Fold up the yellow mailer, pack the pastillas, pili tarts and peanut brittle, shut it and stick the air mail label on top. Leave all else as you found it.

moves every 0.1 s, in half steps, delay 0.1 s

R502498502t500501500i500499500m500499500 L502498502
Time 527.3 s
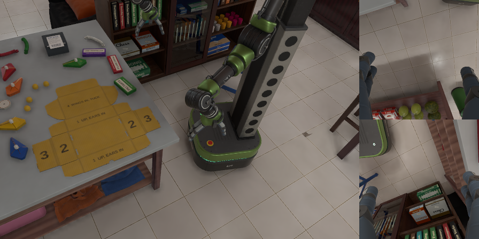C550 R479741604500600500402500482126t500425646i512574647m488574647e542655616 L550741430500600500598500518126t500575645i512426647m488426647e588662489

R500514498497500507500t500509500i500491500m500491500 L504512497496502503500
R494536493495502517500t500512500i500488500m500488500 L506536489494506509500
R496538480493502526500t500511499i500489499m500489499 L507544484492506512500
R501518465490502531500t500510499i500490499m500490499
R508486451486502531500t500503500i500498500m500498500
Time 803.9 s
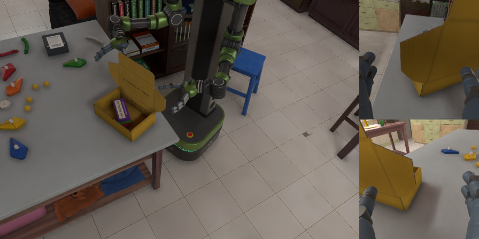C550 R439739532476525406403500525126t500425645i512573647m488574646e513724627 L507739478411522459458499591126t500575646i512426647m488426647e588723568

R549490471
hold
hold
hold
hold
hold
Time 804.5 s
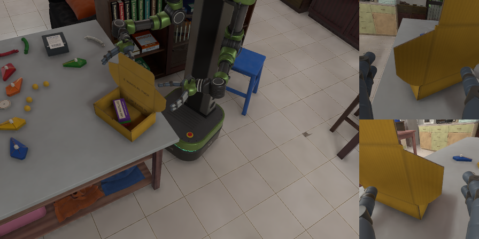C550 R445738529480521404402500520126t500425645i512573647m488574646e514723629 L507738479411521460459500591126t500575646i512426647m488426647e589723568

hold
R500498500
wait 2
R507498482500514500500 L484500503500486500500
R514498467500526500500 L467500507500474498500
R519498455502536500500 L455498509500466498500
R524498456502536500500 L453498512500466498500
R522498461500526500500 L458496513500474500500
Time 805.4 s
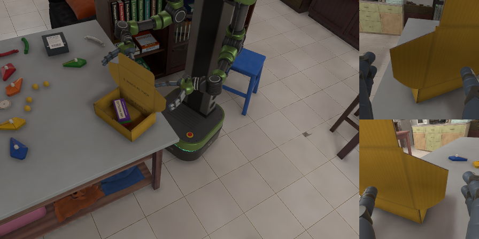C550 R446738524471521407405500530126t500425645i512573647m488574646e515723633 L503738479415522452451500587126t500575646i512426647m488426647e592723571

R521498465500516500500 L462498512502484500500
R510498469505506495500 L468498503505492497500
R498498472512502489500 L472498494512498491500
R488498474516498487500 L476498484516502489500
R485500477514494489500 L478500480514506489500
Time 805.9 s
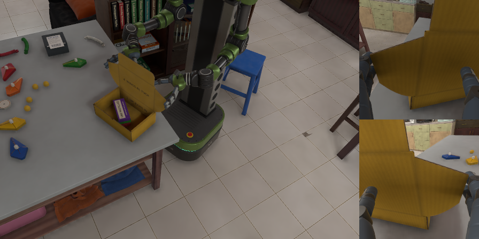C550 R449738518461524411409501541126t500425645i512574646m488574646e514722637 L496738480422524443441499581126t500575646i512426646m488426647e596722570

R488502480505488495500 L482502483505512495500
R493504485495484503500m500499501 L487504488496516503500
R496502493491484506500 L493502495493516507500m500502501
Ri500496502m500497502 Li500504502m500503501
L498500502m500504501
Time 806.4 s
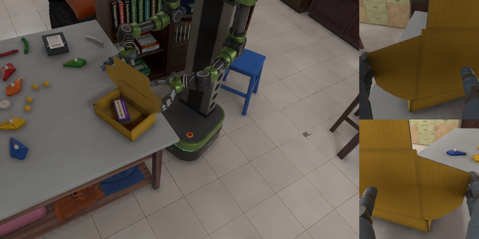C550 R447738514467528410406502535126t500425645i512577645m488577646e509724632 L492738477419528449446498584126t500575646i512423645m488424646e592724565

Ri500494503m500495502 Li500506503
Ri500493503 Li500507503m500505502
Rm500494502
R504498497i500492503 L496498501i500508503m500505502
R501498485494488501500i500492503m500494502 L487496497501512506500i500509503m500506502
R499496474490476502500i500491503m500494502 L476492493503522514500
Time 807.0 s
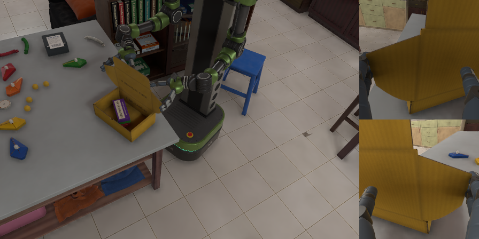C550 R446738514469526409406502533126t500425645i512577646m488576646e509724631 L492738477417526450448498585126t500575646i512423645m488424646e591724564

R501496463484464501500m500493502 L464490493506532519500i500509503m500506502
R506496458482458502500i500490504 L456488497509538523500i500510504m500507503
R512498459482458500500 L455486501514538526500m500507503
R519498461480460500500i500493503m500495502 L457486509518536527500
R527498464481466498500 L460484516517530525500
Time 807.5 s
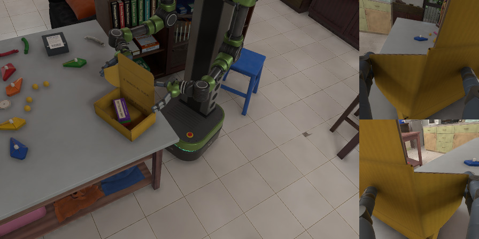C550 R447738507489517402401503511126t500425645i512572647m488572647e498725621 L485737476407518469467488594126t500576645i512429648m488427647e584725551

R532496467483472497500i500496502 L462486522517524521500i500503501
R537496470489482498500i500497501m500499501 L461488528511518516500i500501501
R537496472494488499500i500499500 L463492530i500499500
R530498479m500501500 L472496524i500496498
Ri500501500 Li500495498m500503501
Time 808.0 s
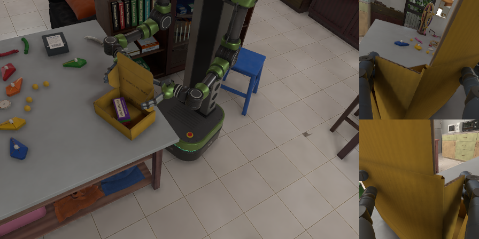C550 R453737501504509400400505497126t500425645i512570648m488571648e494725617 L478734480402509483481477596126t500576645i512431649m488428647e581725546

Ri500501500m500501500 Lm500502501
Ri500501499
Ri500501499m500501499
Lm500502501
Ri500501500
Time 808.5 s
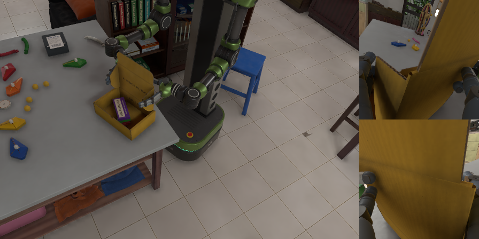C550 R455737499505508400400505495126t500425645i512572647m488573647e494725616 L476734481402508484482477596126t500575645i512426647m488427647e581725546

Ri500501500
R500500500502500498500 L498500502502500498500m500501500
R492502500511504492500 L490502500512498491500
R485506495521506483500m500499501 L480506494523494481500
R477510488530508477500 L472512485530494475500
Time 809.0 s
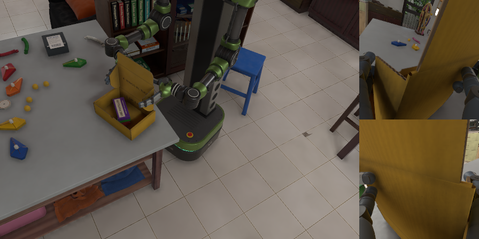C550 R454737499505511401400507496126t500425645i512575646m488574646e494725616 L476735481402511484482475595126t500576645i512426647m488426646e580725546

R476514481535504472500 L471516477533494473500m500502501
R476516474535502470500 L470518472535496470500t500498501
R476518472535500470500 L471520469537498470500
R478520472535500472500 L473522469537498470500
R478522472537500472500i500499500m500497501 L473524469535498470500t500497501
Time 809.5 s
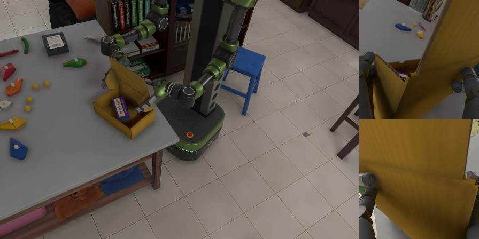C550 R450741495506531405403524502126t500425645i512574646m488575646e488724610 L470738477406532486474459587126t500577645i512426647m488425646e576724539

R478524474537500472500 L475528470535498470500
R479526476537502470500 L476530472535498470500t500496501
R479526478535502472500m500497501 L478530472533498471500t500496502
R480522484532506477500 L484526473529494472500
R477514499525514493500 L501518475513484475500t500495502
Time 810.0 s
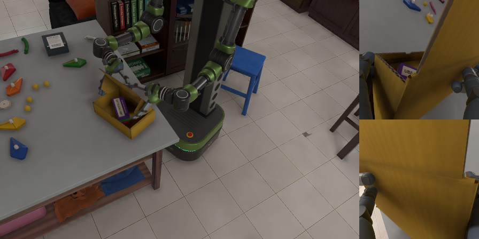C550 R446746490513549414408539509126t500425645i512573647m488574647e482722603 L466744472413549495465447577126t500577645i512426647m488426646e570722532

R473504516519526510500 L517506476496474478500m500503501
R471496528515532523500 L532496479480466482500
R470492533512536528500 L537494480474464483500t500494503
R471504518507528523500m500499500 L521506475479472488500
R473518499m500501499 L502524471t500496502m500499500
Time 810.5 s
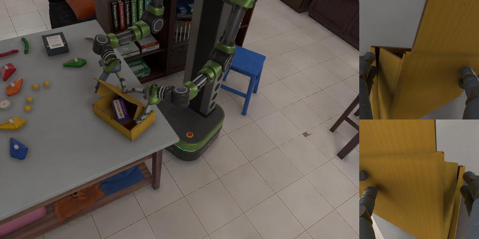C550 R440748492499561421410534527126t500425645i512573647m488572647e484723605 L469746467422560482447453571126t500575646i512426647m488427647e572723534

R474534485m500502499 L487542468
R477542478 L479554468
R481546479 L478558472498498498500t500498501
R484542483500500500500 L481554475
R489530488 L487540484
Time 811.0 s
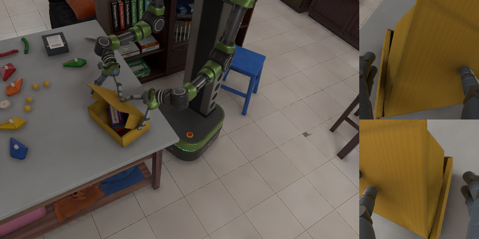C550 R435754490489561422410528534126t500425645i512573647m488573646e483723604 L467754460426561474441458569126t500575646i512426647m488426647e570722532

L492524491t500497501
hold
R500502500
hold
hold
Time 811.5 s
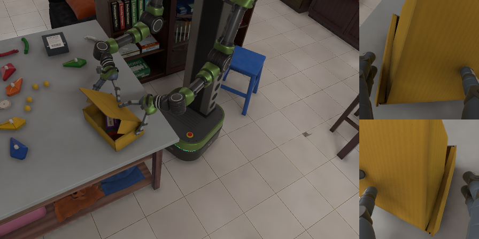C550 R434757489489561422410528534126t500425645i512573647m488573646e482722603 L466758458426561473441458569126t500575646i512426647m488426647e569722531

Lt500497501
Lt500498501
R495482495500506500500 Lt500498501
R485452487500516500500 Lt500498501
R472426475500522500500 Lt500497500
R463414461500520500500
R459418449500514500500
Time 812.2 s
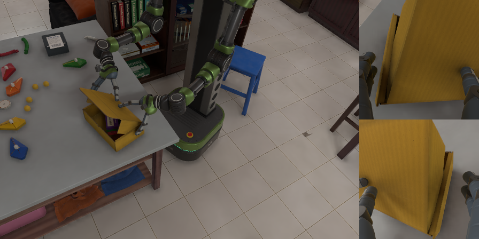C550 R431751487483562423413528541126t500425645i512573647m488573646e482722602 L466758458426561473441458569126t500575645i512426647m488426647e569722531

R459430441500508500500 Lt500498501
R464454444
R473484459
R482512473
R489530484 Lt500498501
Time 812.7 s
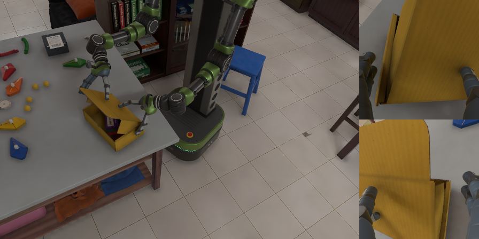C550 R424741477480562424415528545126t500425645i512573647m488573646e476719594 L466758458426561473441459569126t500575645i512426647m488426647e569722531

R492530489
R494524493 Lt500499501
Rt500502501 Lt500501500
hold
Rt500503502
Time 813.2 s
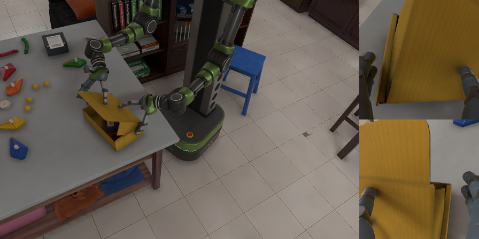C550 R423746475480562424415528545126t500423644i512573647m488573646e474718592 L466758458426562473440459569126t500574646i512426647m488426647e569722531

Lt500501500
hold
R500508500t500503501
R497524496t500503501
R495540495
R493550493
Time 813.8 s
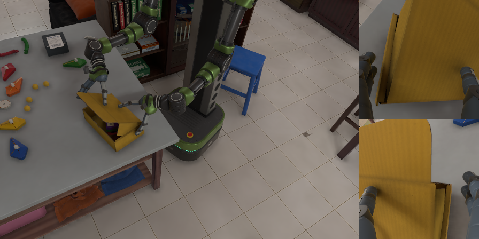C550 R422747475480562424415528545126t500424645i512573647m488573646e474718592 L466758458426562473440459569126t500575646i512426647m488426647e569722531

R493556495
R493556495
R495554497
R495552497
R498544498
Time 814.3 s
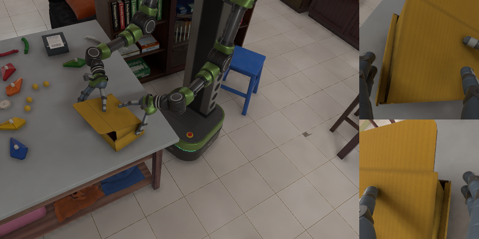C550 R421757473480562424415528545126t500425646i512573647m488573646e472717590 L466758458426562473440459569126t500575646i512426647m488426647e569722531

hold
hold
R502506502
hold
hold
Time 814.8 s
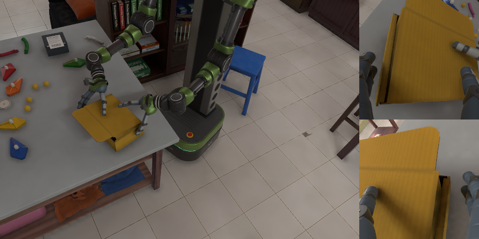C550 R420762473480562424415528545126t500425646i512573647m488573646e471716589 L466758458426562473440459569126t500575646i512426647m488426647e569722531

hold
R518468517 L501490496500506500500
R535438532 L502480491500512500500
R549408547 L504472489500518500500
R553398550 L506468491498520500500
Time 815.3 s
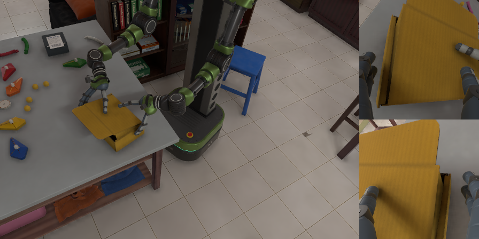C550 R423758475480562424415528545126t500426646i512573647m488573646e473717591 L466757458425562475443459571126t500575646i512426647m488426647e568722530

R543408542502502500500t500499499 L505470497489522498500
R532424528504504497500 L505474503477522497500
R517440515507508494500 L504478507466522495500
R509448506509510492500t500499500 L503480514458522494500
R504454501509510492500 L504482518454522493500
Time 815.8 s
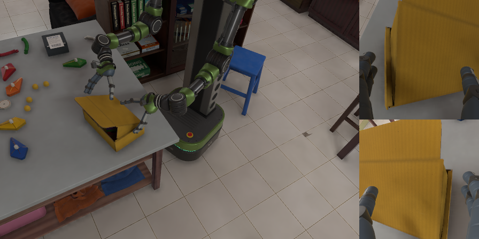C550 R430743482479564426417528548126t500426645i512573647m488573646e481721599 L467752457423561479453469582126t500575646i512426647m488426647e567720526

R502456498509512492500 L504482520452522494500
R500458498509512492500 L504482522452522494500
R499458496511512492500 L504482522452524494500
R499458496511512492500 L504482522452524494500
R499458496511510492500 L502482522452524494500
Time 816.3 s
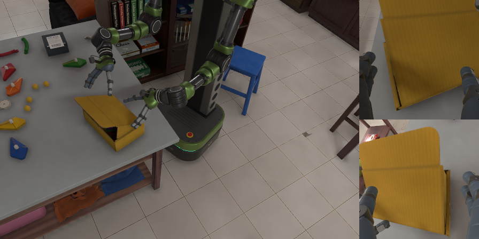C550 R430735481477570432422529556126t500425646i512573647m488573646e480721597 L467749461422556472465498594126t500575646i512426647m488426647e568721529

R500458498511510492500 L502484522452522496500
R500458498511510492500 L503484524452522496500
R497460496511512492500 L503486524452522494500
R497462495511512492500 L501488522452524494500
R494464491511512492500 L499490523452524494500
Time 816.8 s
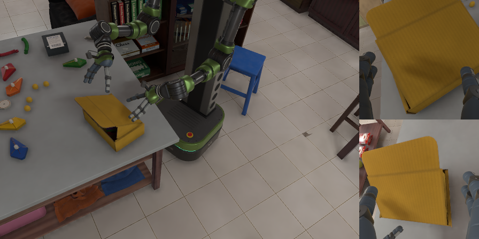C550 R429728480477576439428529563126t500425646i512573647m488573646e478719593 L467745465420549467480530593126t500575646i512426647m488426647e570723533

R494468489511512492500 L497492523452522494500
R491472488511516492500 L495494527452518487500
R489474488511520494500 L490494533453512481500
R489478488513524493500 L487496537454508475500
R487478486515526495500 L483500538455506472500
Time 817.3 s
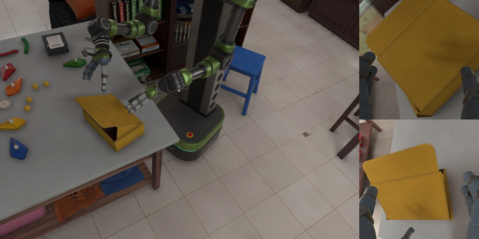C550 R428722478475581447436528572126t500425646i512573647m488573646e475716587 L466744469419545463495558581126t500575646i512426647m488426647e571723537

R486482482515526495500 L479504539455504470500
R484484481515528495500 L478508539455504470500
R481486479515528495500 L476510540455504470500
R481486479513528495500 L476510540455504470500
R481486479513528493500 L476510542455504470500
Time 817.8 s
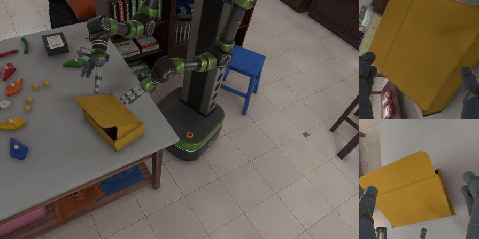C550 R424719475470587462453521586126t500425646i512573647m488573646e473712578 L462746477427547450512580558126t500575646i512426647m488426647e570724542

R479486480513528493500 L476512542453502471500
R479486480515528493500 L476512542453504471500
R481488479515526495500 L476512540455504472500
L481508528467502480500
R494494491506512499500
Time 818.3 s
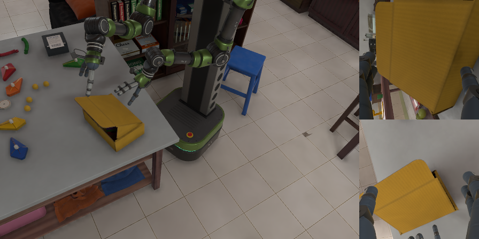C550 R420718471468591475469515594126t500425646i512573647m488573646e470706570 L457749484434544439529590533126t500575646i512426647m488426647e568724544

hold
L501498504498500498500
hold
hold
R485528489498500502500 L495502497
R470556475496500503500 L490506492
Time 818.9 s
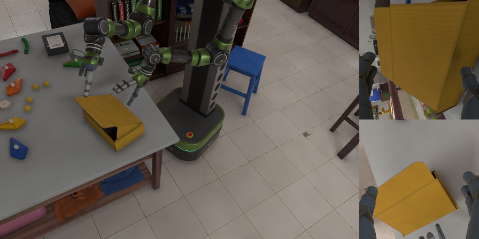C550 R420717470468592477472514595126t500425646i512573647m488573646e470705569 L457749484435543437531590530126t500575646i512426647m488426647e567724544

R460580465497500505500 L487508488
R460586465495500505500 L485508489
R475580479 L487506488500502500500
R493566495 L490502492
R503550505500500500500 L493500493
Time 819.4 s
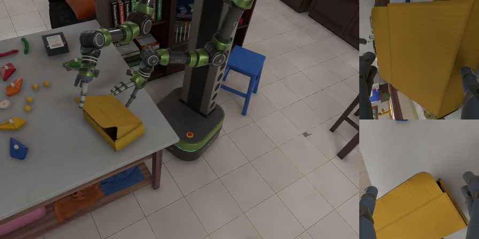C550 R413730465466591476471515595126t500425646i512573647m488573646e469704568 L454750482435543437531590530126t500575646i512426647m488426647e565723543

R506540507 L495498497500500500500
R500536500504500497500
R495536497505500495500
R495536495508500490500
R497538496512500487500 L500500498
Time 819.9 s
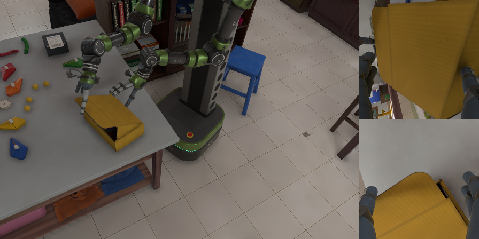C550 R413739465466591476472514595126t500424645i512573647m488573646e469705569 L453750481435543437531590530126t500575646i512426647m488426647e563723543

R500528500512500487500
Rt500502501 Lt500499500
Rt500503501 Lt500499500
Rt500504502 L500498500t500498500
Rt500505502
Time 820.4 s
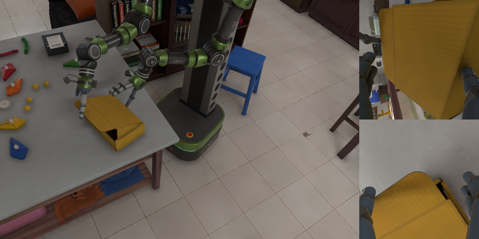C550 R412744464472594481474511596126t500422644i512573647m488573646e466702566 L453750481435544438532590530126t500576645i512426647m488426647e563723543

hold
R505504503t500505502 Lt500497501
R507512505507496496500 L498498498
R507520507512496489500t500505502 L497498496
R512526510517496484500 Lt500496502
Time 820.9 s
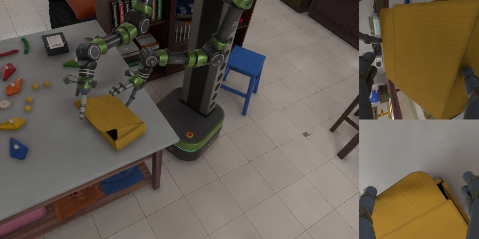C550 R412744464473595482474511596126t500424645i512573647m488573646e466702566 L453750481435544438532590530126t500577644i512426647m488426647e563723542

R515530513519498484500 L495498495
R518530517519496484500 Lt500494503
R522530520519496484500t500507503
R525532521521494481500 L497500496t500491504
R530534525522494479500t500510504 L500500498t500490505
